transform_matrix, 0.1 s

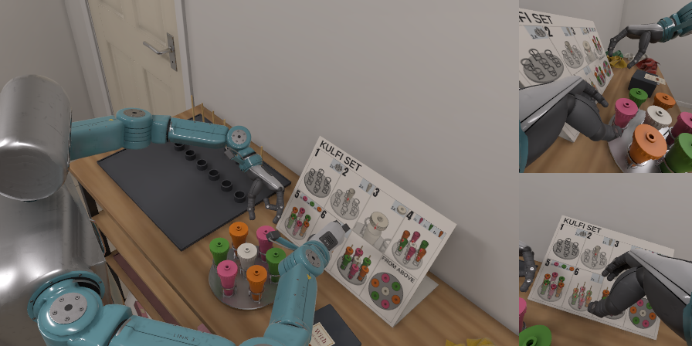R 610 -148 174, 24 51 -83, 95 6 31, 58, tips 15 9 124, 21 82 126, 4 83 125. L 555 25 120, -48 -55 -68, -75 66 0, 30, tips 15 -15 124, 15 -76 125, 6 -44 74. Base. Camera 99 -749 1083, 37 65 -67, 87 -49 1
right matrix: -0.206 0.948 0.244 0.610 0.859 0.055 0.509 -0.148 0.469 0.315 -0.825 0.174; gripper: 0.058; thumb: 0.015 0.009 0.124; index: 0.021 0.082 0.126; middle: 0.004 0.083 0.125
left matrix: -0.449 -0.754 -0.480 0.555 -0.512 0.657 -0.554 0.025 0.733 -0.003 -0.681 0.120; gripper: 0.030; thumb: 0.015 -0.015 0.124; index: 0.015 -0.076 0.125; middle: 0.006 -0.044 0.074
base: 0.000 0.000 0.000

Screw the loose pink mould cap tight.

right matrix: -0.278 0.942 0.187 0.611 0.876 0.169 0.452 -0.133 0.394 0.290 -0.872 0.171; gripper: 0.056; thumb: 0.015 0.011 0.124; index: 0.021 0.082 0.125; middle: 0.004 0.081 0.125
left matrix: -0.338 -0.806 -0.486 0.555 -0.460 0.592 -0.662 0.021 0.821 0.000 -0.571 0.105; gripper: 0.028; thumb: 0.015 -0.016 0.124; index: 0.015 -0.077 0.125
base: 0.000 0.000 -0.001
